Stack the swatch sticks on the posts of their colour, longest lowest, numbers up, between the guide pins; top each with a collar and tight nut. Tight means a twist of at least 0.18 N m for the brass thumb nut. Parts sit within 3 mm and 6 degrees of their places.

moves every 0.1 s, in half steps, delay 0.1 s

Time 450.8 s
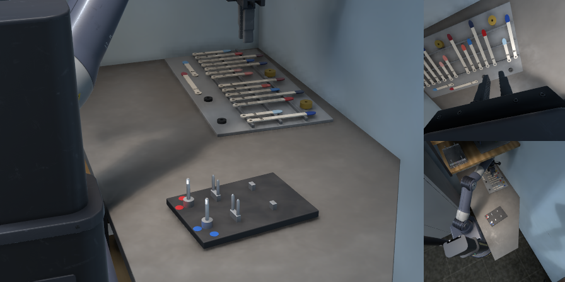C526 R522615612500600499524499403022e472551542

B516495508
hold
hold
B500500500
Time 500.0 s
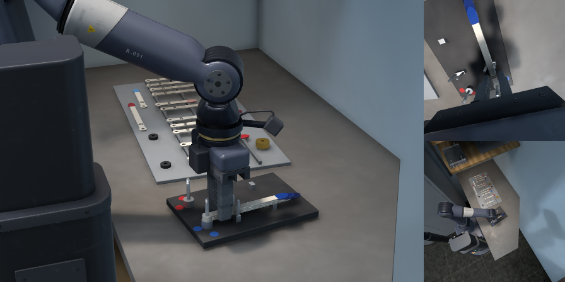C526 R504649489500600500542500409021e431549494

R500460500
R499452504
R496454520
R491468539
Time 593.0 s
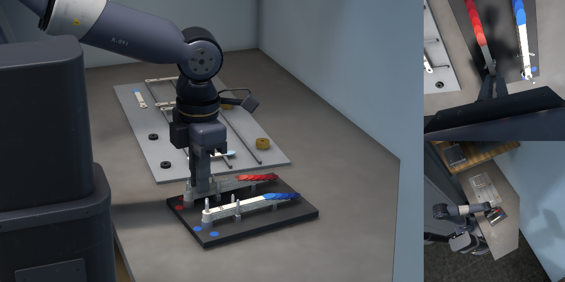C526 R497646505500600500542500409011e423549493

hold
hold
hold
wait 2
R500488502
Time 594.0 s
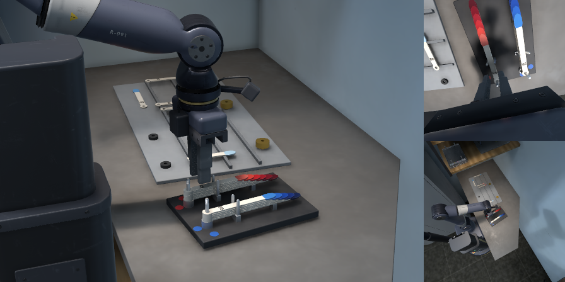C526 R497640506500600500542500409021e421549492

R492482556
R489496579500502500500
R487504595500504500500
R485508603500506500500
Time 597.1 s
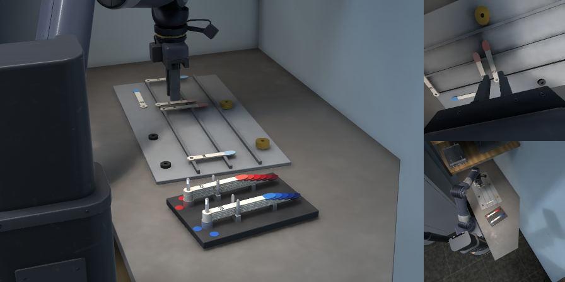C526 R483646606500600500527500404021e449560534

hold
R500510498
R498522498
R498526498
R498524500
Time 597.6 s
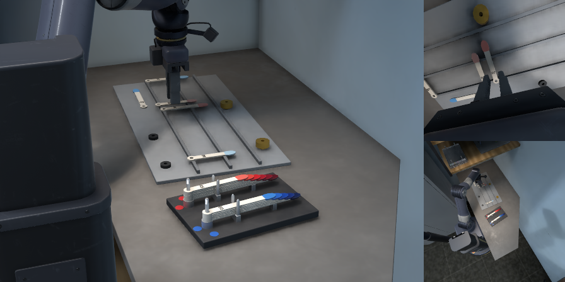C526 R483648605500600500527500404021e449560534

R500518498
R500510500
R500504500
hold
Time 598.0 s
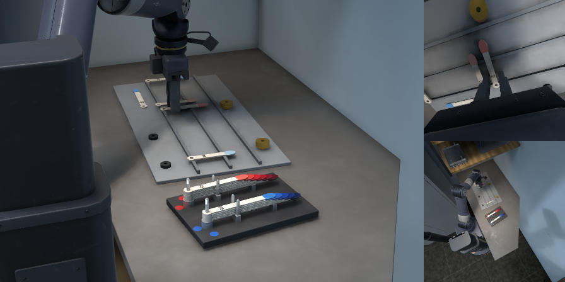C526 R483653605500600500527500404021e450561535

hold
R500498498500500500479
hold
hold
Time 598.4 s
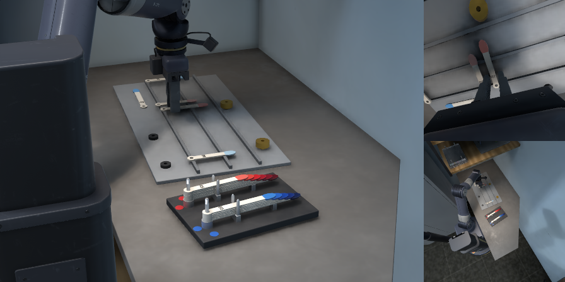C526 R483653605500600500527500404015e450561536

hold
hold
hold
R500488498
R499474494
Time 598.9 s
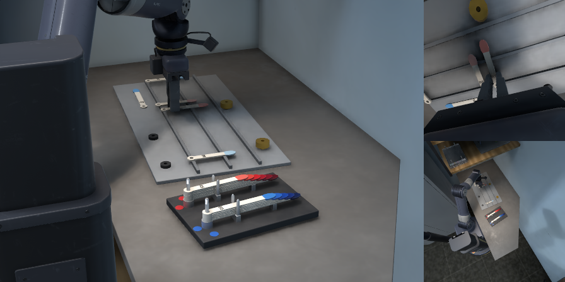C526 R483653605500600500527500404011e450561535

R503462476
R508458455
R512466427500498500500
R515478405500496500500
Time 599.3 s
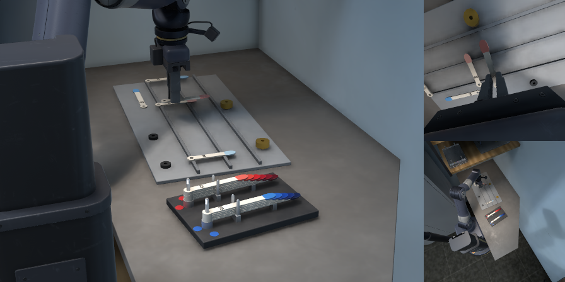C526 R484645598500600500527500404011e448558530

R515486395498494500500
R515488393498494500500
R515490393498494500500
R515490393498494500500
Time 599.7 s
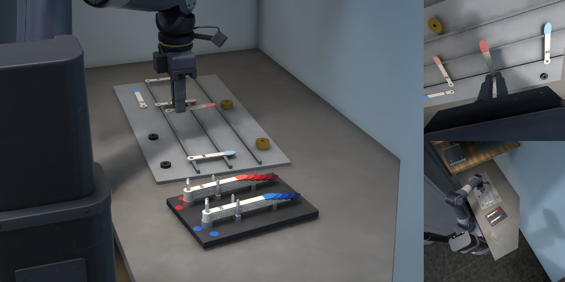C526 R487642576500600501531501405011e443552513

R515490393498494500500
R518490391498494500500
R517490393498494500500
R515490393498494500500
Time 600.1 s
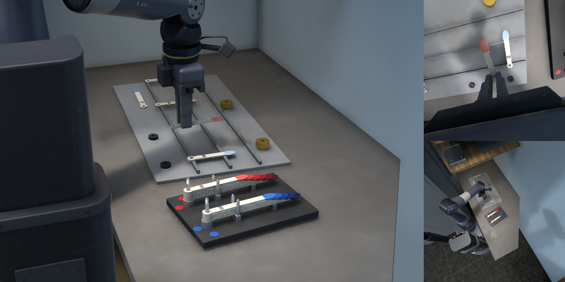C526 R490640552500600500535500406011e436549499

R515490393498494500500
R517490393498494500500
R517490393498494500500
R517492397
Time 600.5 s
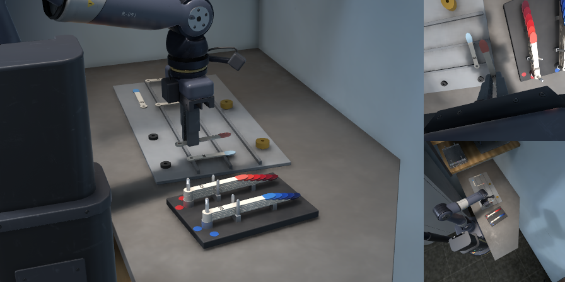C526 R493638529500600501539501408011e426549491

R514494407498496500500
R513496421
R512502437
R509508451
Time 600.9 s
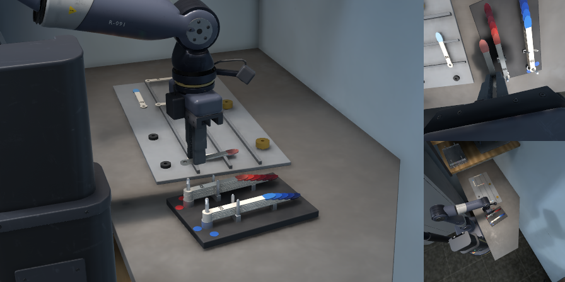C526 R496637510500600501541501409011e419550491

R504512472
R502512490
R502508498
hold
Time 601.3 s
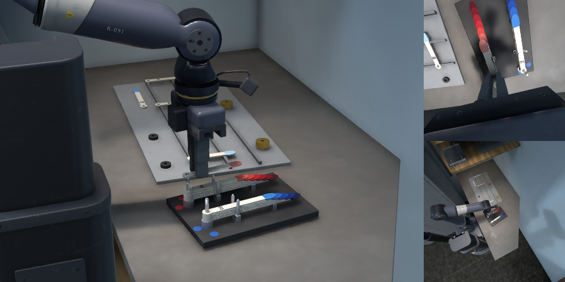C526 R496639505500600500542500409011e419550492

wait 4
R502500502
hold
hold
hold
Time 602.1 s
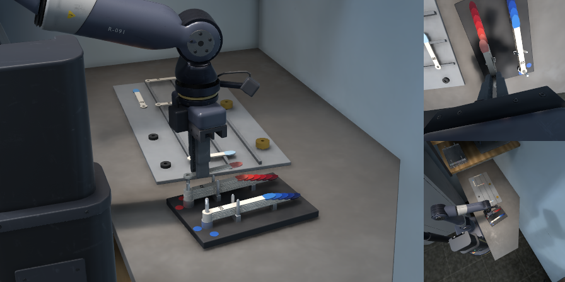C526 R497639505500600500541500409011e419550492

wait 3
R500502500
R500504500500498500500
R500506500
R500508500
R500510502
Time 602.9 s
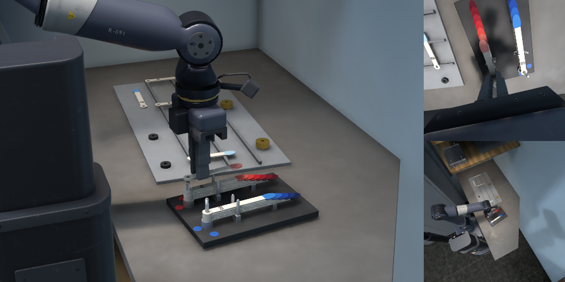C526 R497640505500600500542500409011e420549492

R500512502
R500512500
R500512500
R500510500
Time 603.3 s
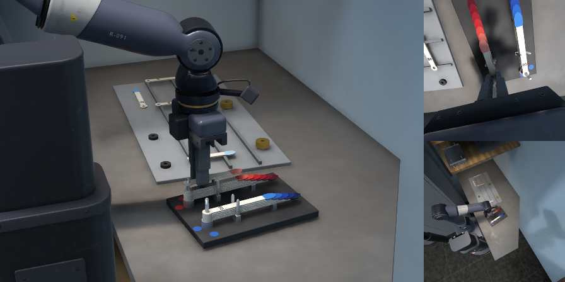C526 R497643505500600500542500409011e421549492

R500510500
R500512500
R500510500
hold
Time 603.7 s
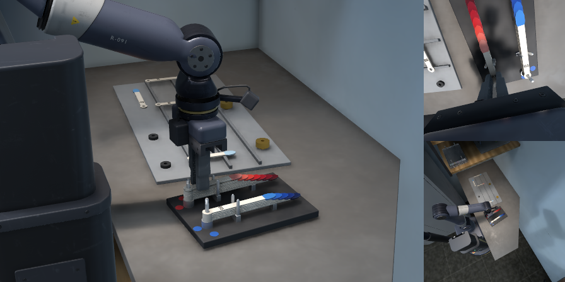C526 R497646505500600500542500409011e422549493

hold
R500500502500500500510
hold
R500500500
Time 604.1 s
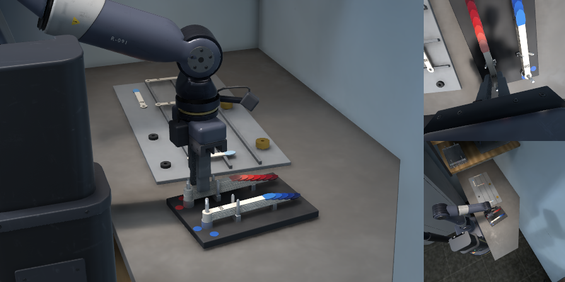C526 R497646505500600500542500409020e422549493

hold
hold
hold
R500488502
R500474502
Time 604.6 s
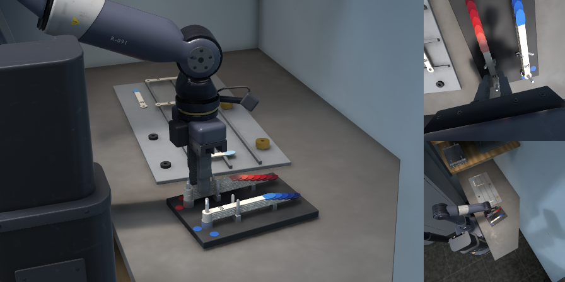C526 R496645505500600500542500409021e422549493

R500464508
R498462518
R492472543500502502500
R489484569
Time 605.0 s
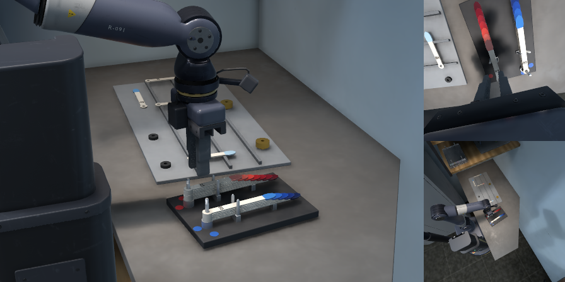C526 R496638508500600500542500409021e419550492

R485498589500504500500
R482506602
R482510611502504500500
R482510611502506500500
